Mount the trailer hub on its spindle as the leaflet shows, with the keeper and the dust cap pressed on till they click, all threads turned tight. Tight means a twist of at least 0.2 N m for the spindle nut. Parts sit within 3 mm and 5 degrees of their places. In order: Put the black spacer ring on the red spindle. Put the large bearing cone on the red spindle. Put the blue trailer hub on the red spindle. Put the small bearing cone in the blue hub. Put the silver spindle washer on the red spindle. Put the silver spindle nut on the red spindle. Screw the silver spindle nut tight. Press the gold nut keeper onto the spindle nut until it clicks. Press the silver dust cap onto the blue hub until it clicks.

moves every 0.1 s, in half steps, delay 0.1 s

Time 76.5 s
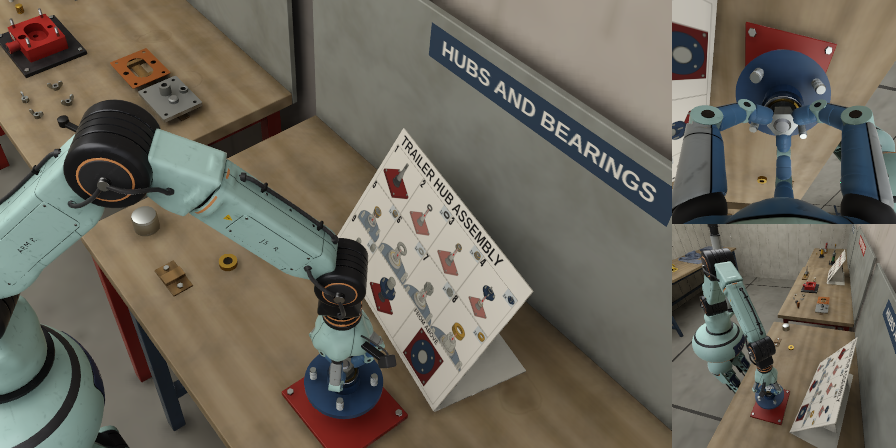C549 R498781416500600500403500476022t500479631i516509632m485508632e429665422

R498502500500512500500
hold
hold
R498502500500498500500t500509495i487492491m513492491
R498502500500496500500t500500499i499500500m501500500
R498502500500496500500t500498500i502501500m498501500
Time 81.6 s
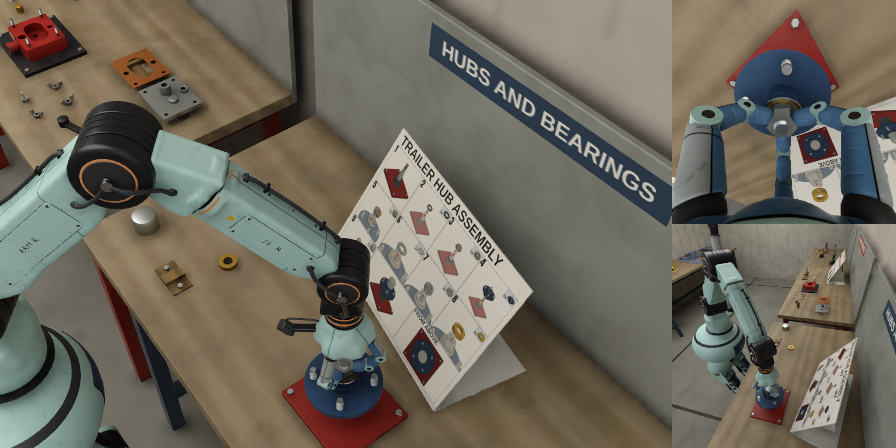C549 R499781416500600500563500578022t500479631i515510632m484509632e430666422

R500498494502616500500i478484479
R500498494502618498500
R498498494500616500500
R498498494500616500500m525488478
R496498494502616498500
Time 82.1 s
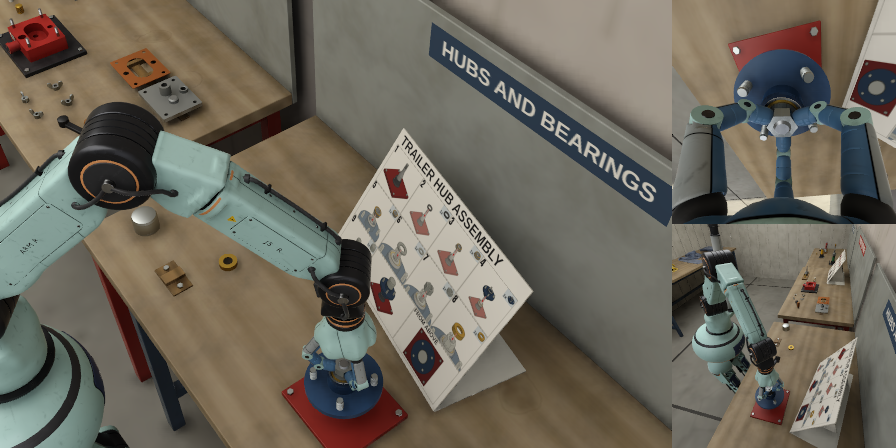C549 R499781416499600499598500480022t500479631i515510632m484509632e430666422

R494498494502618498500
R494498496500616500500
R494498498500614500500
R494498498500614500500i477484478m525489478
R494498498500616500500
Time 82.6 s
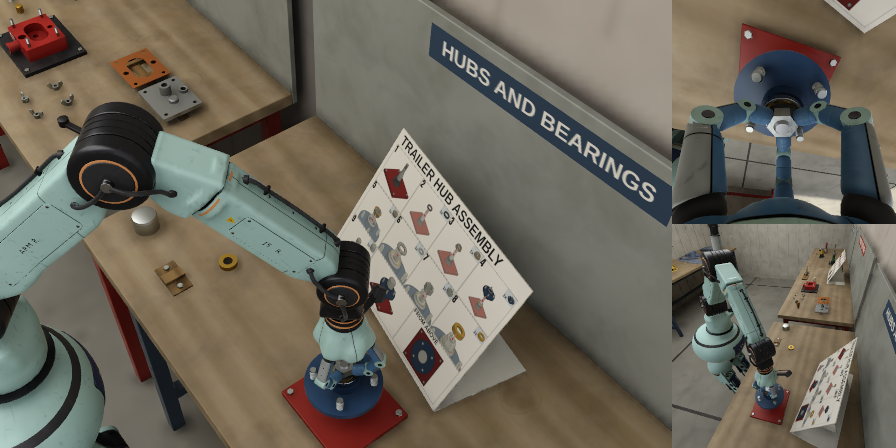C549 R499782415500600500527500404022t500479631i515510632m484509632e430666421

R494498500500616498500
R494498500500616498500
R494498502500616500500i478483478m526490479
R496498502500616500500
R496498502500612500500
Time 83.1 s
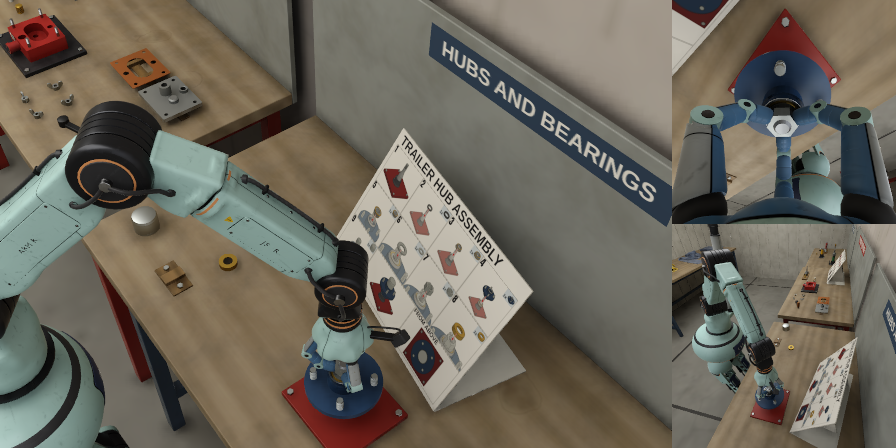C549 R498782416500600500427500432022t500479632i516510632m485509632e430666421

R498498502500592500500
R498500502500564500500
R498498502500534500500
hold
Rm526491479
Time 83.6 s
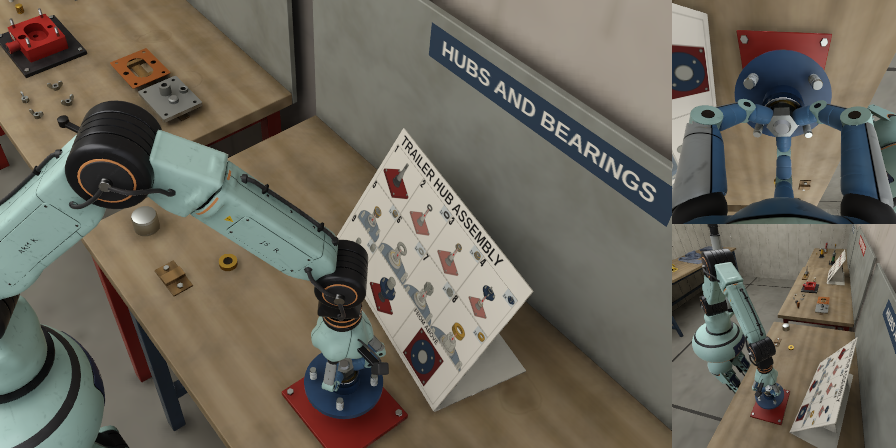C549 R498782416500600500401500487022t500478632i516510633m485509632e430666422

hold
Rt500513492i482487485m521493485
R498498500500498500500t500505498i493495496m508497496
R498498500500496500500t500499500i501500500m499500500
R498500500500496500500t500497500i503502500m497501500
R498500500500492500500t500495500i504503500m496502500
R498500500500474500500t500494500i507504500m492505500
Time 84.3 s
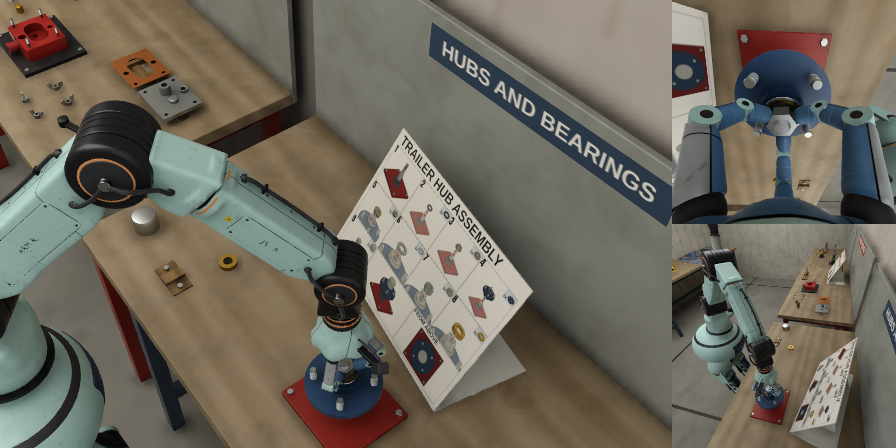C549 R498781416500600500401500486026t500476632i517510633m483509633e429666422

R500500500500450500500t500495500m494504500
R500500498500420500500t500500501i503501500
R500500498500396500500m499501500
R500500496498386500500t500502500
R502500496498384500500
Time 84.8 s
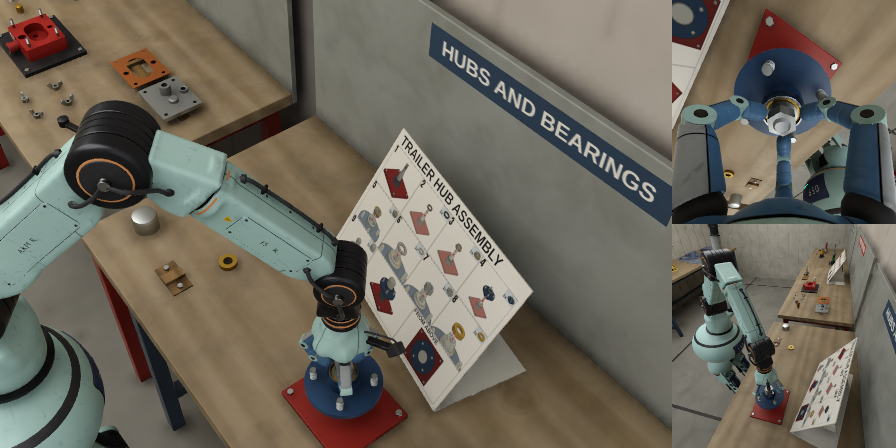C549 R497781416500600500425500433039t500472633i524514633m476513633e429665422

R502500498500384500500
R502500498500384500500
R502500498500384500500
R502500500500384500500
R504500500500384502500
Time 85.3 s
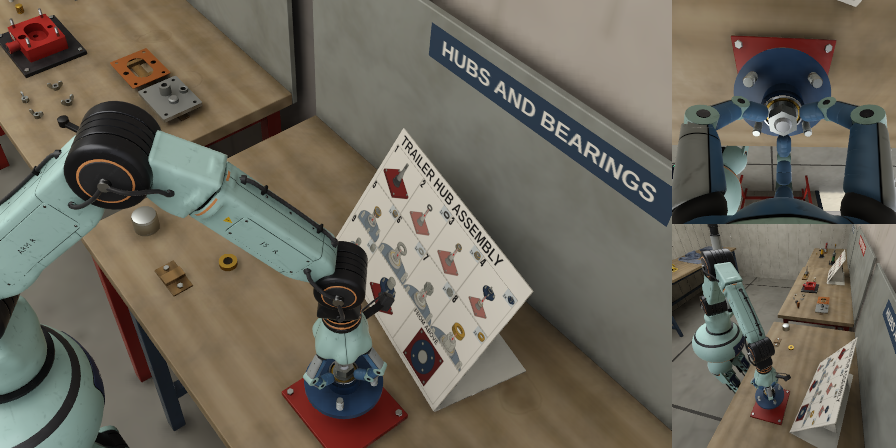C549 R498781415500600500525500403038t500473633i523514633m477513633e429666421

R504500500498384502500
R502500500498384500500
R502500502500386500500
R502500502500384500500
R502500502500382500500
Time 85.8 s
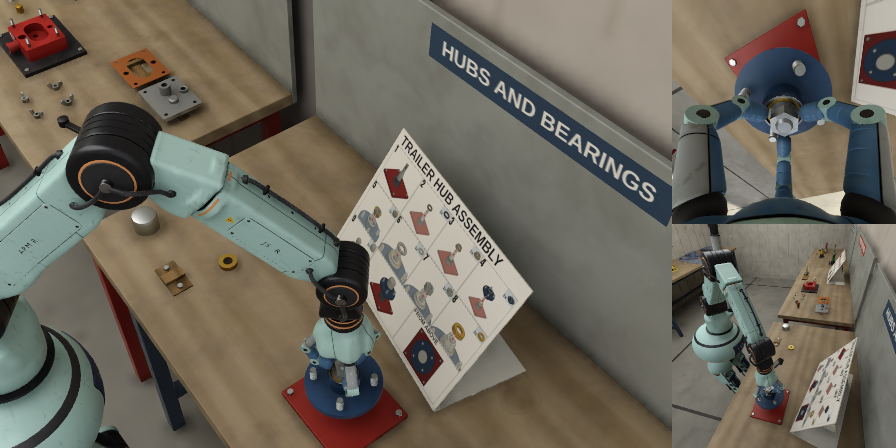C549 R499781415500600500597500477038t500473633i523514633m477513633e430666421

R502500502500384500500
R500500502498386500500
R500500504498384500500
R500500504498384502500
R498500502498384502500
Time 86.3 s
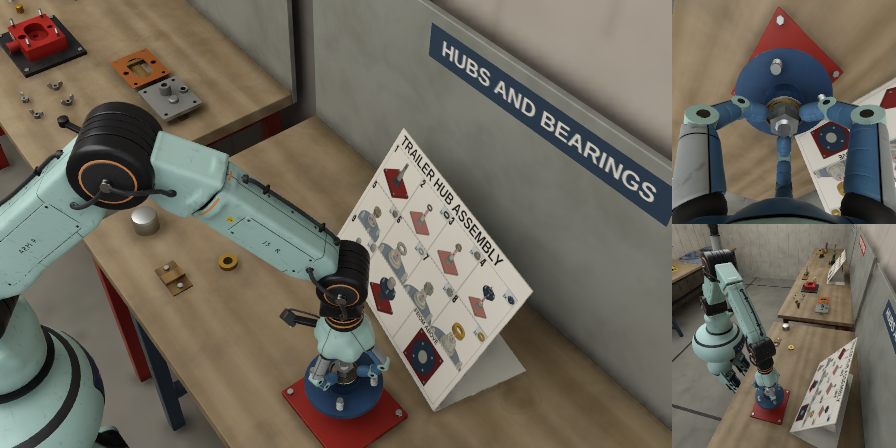C549 R499781416500600500565500576038t500473633i523514633m477513633e430666422

R498500502500386500500
R498500502500384500500
R498500502500390500500
R498500500500410500500
R498500500498436500500
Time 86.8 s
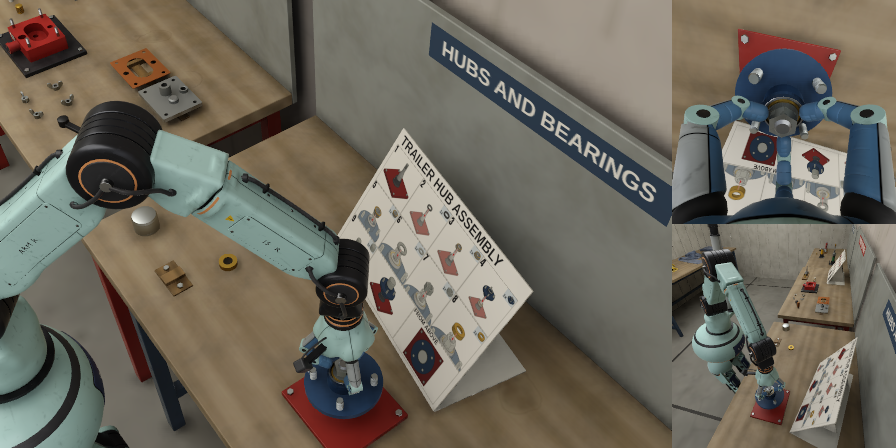C549 R498781417500600500463500593038t500473633i523514633m477513633e430666422

R498500500498466500500
hold
hold
Rt500505500i495497500m505497500
R500500500500504500500
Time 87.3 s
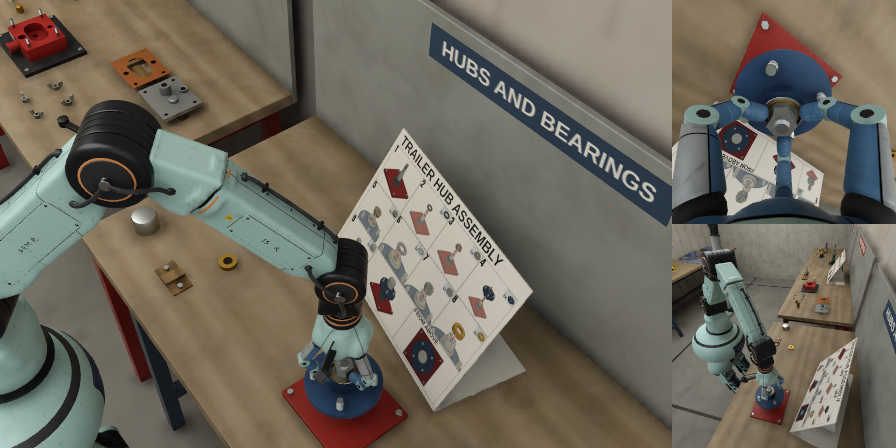C549 R498781416500600500437500578038t500473633i523514633m477513633e430666422

Rt500504500i495497500
R500500500500508500500t500498500i495497499m505497500
R500500500502526500500t500498500i495497500m505497500
R502500500502548500500i495497500m505497500
R504500500500578500500t500504499i495498497m505497497
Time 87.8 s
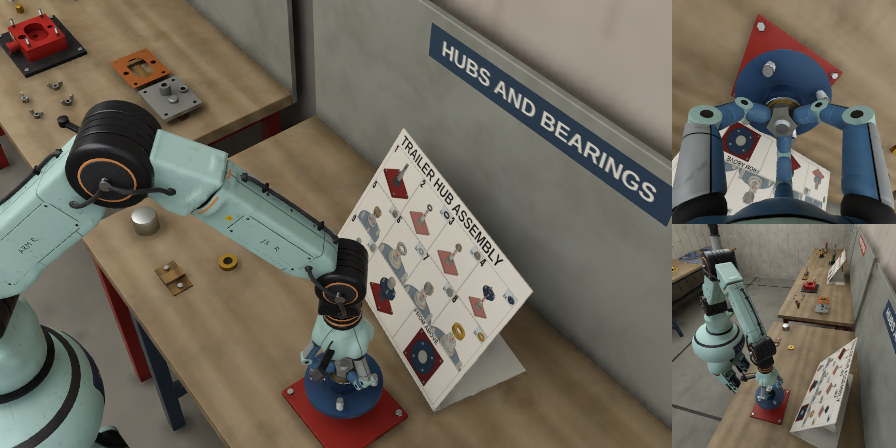C549 R498781416500600500445500584026t500475633i517509633m483510633e430666422

R504502498500602500500t500512494i485492489m514492489
R504502498500616500500t500518489i477488479m522487480
R504500496500616500500t500518488i475486477m524486477
R502500496500618500500
R502498496500616498500i478484478
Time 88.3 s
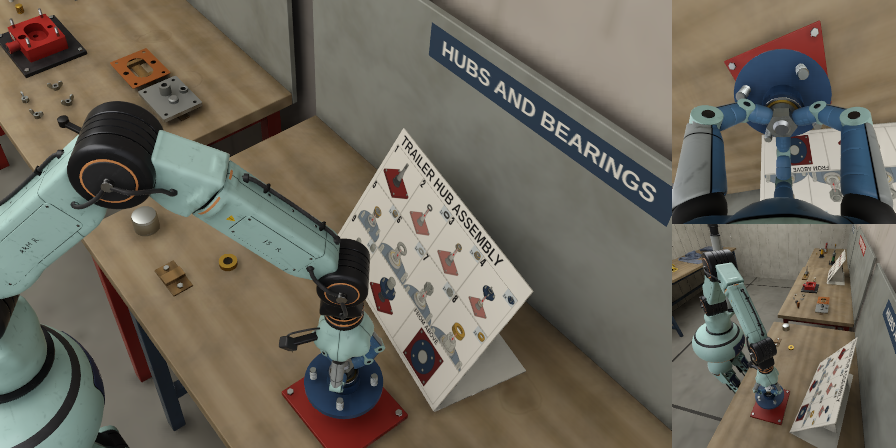C549 R499782416500600500534500594022t500479631i515510633m484508632e430666422

R502498494502614498500m525488478
R500498494502616500500
R500498494502618500500
R498498494500616500500
R498498494500616500500
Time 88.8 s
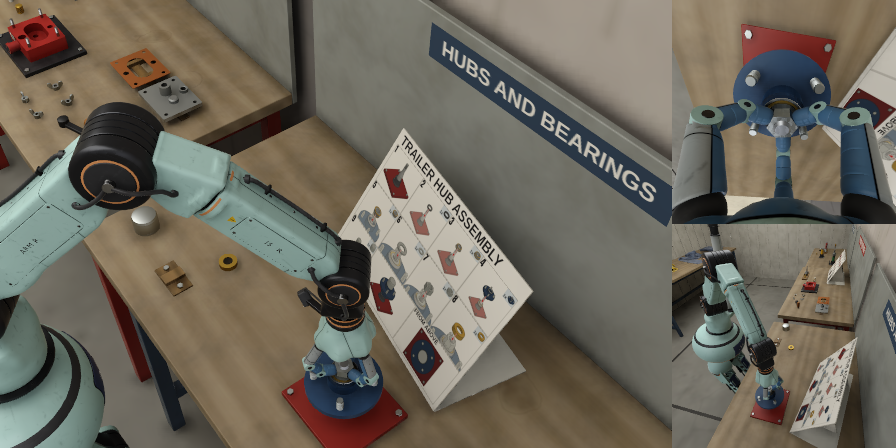C549 R499782416500600500599500514022t500479631i515510633m484508632e430666422

R496498494500616498500
R494498494502618498500m526489478
R494498496502618500500
R494498496500618500500
R494498498500618500500
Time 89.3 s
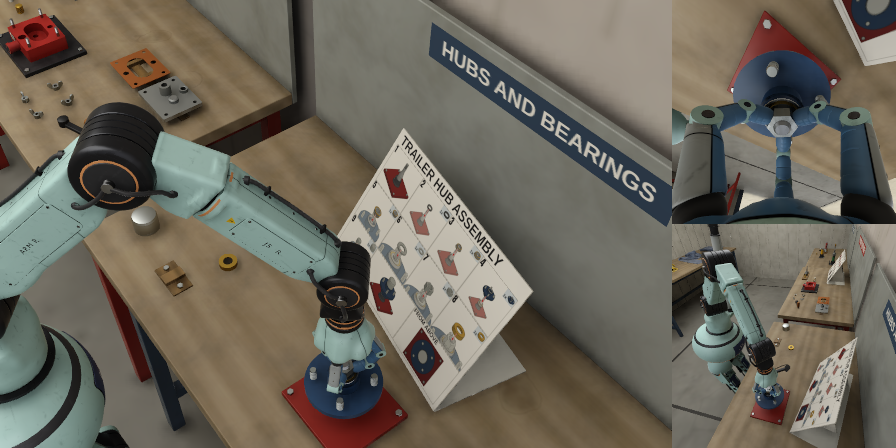C549 R499782416500600500558500419022t500479631i515510633m484508632e430666421

R494498498500616498500
R494498500500614498500
R494498500500618500500
R494498502502616500500
R494498502500616500500i478483478m526491478
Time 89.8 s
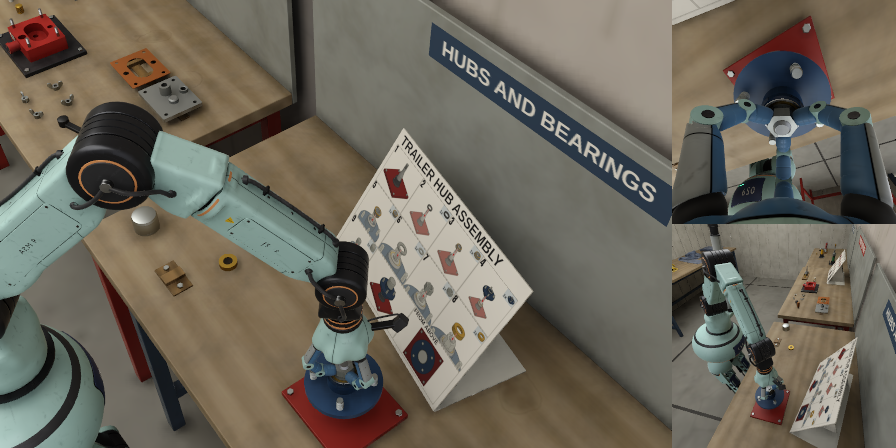C549 R498782415500600500454500411022t500479632i515510633m484508632e430666421

R496498502500612500500
R496498504500592500500
R498498502500564500500
R498498502500534500500
hold
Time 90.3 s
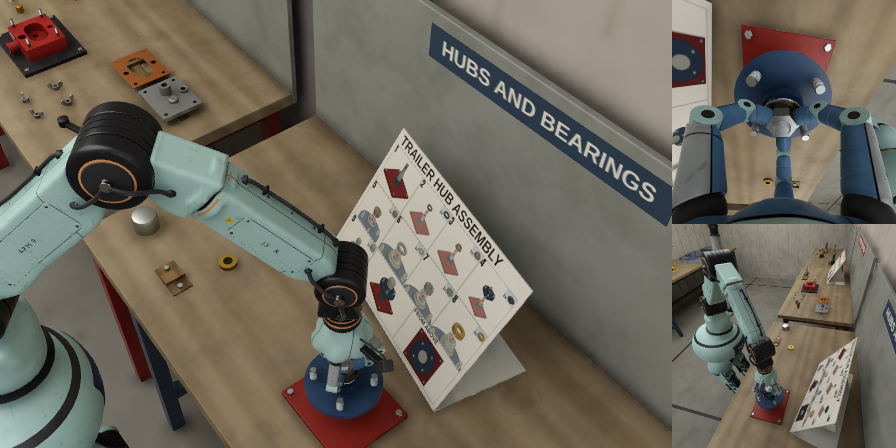C549 R498782416500600500402500481022t500478632i515510633m484509632e430666422

hold
R498498502500498500500t500513492i482487484m521493485
R498498502500496500500t500505498i493495496m508497496
R498498502500496500500t500499500i501500500m499500500
R498500502500492500500t500497500i503502500m497502500
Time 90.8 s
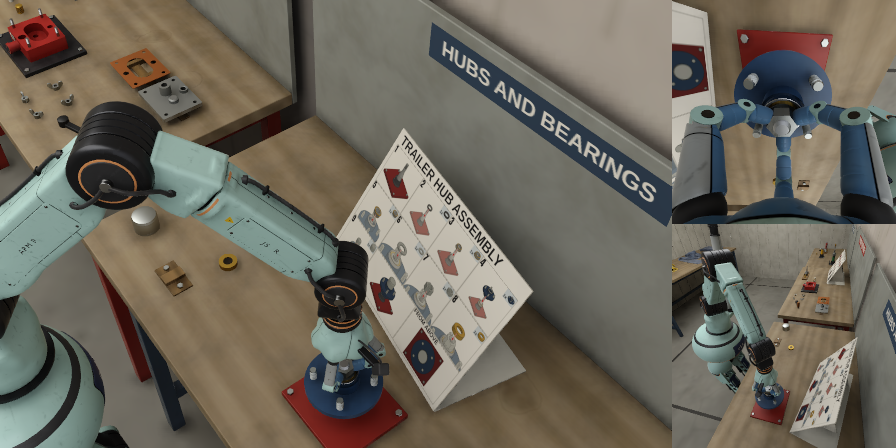C549 R498782416500600500401500485022t500478632i515510633m484509633e430666422

R498500500500474500500t500495500i504503500m496503500
R498500498500450500500t500493500i507504499m492505499
R500500498498420500500t500495500m494504500
R500500498498396500500t500500501i504501499
R500500498500386500500t500502500i501500500m499501500
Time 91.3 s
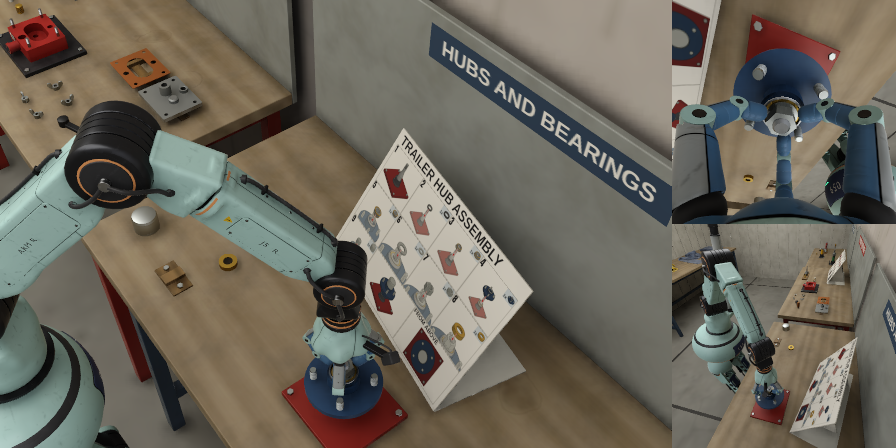C549 R498782416500600500414500450038t500471632i522514633m477513632e430666422

R502500496500384500500
R502500496500384500500t500501500
R502500498500382500500
R502500500500384500500
R502500500498384500500
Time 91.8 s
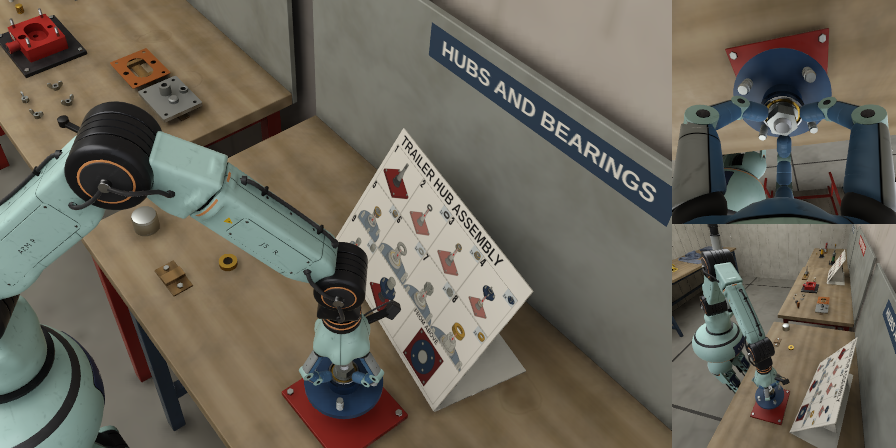C549 R498782415500600500505500400038t500473633i524514633m476514632e430666421

R502500500498382500500
R504500500500384502500
R504500500500386502500
R502500500500386500500
R502500502500384500500
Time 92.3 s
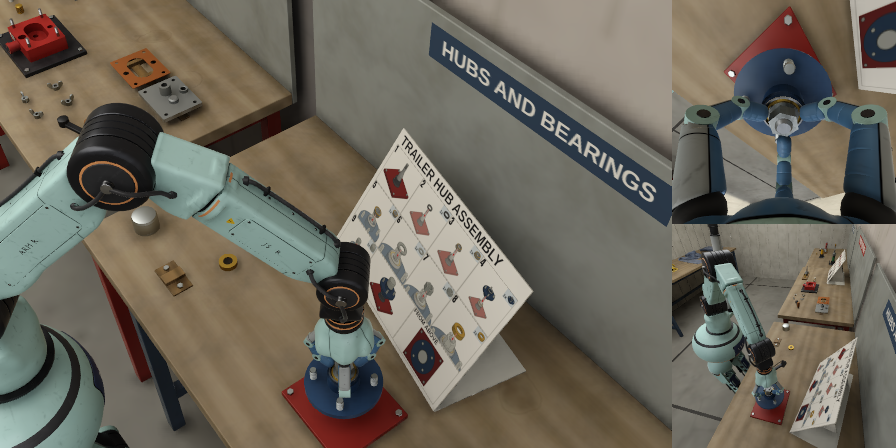C549 R499782415500600500591500458038t500473633i524514633m476514632e430666421

R502500502498384500500
R500500502498384500500
R500500504500384500500
R500500504500384500500
R500500502498384500500
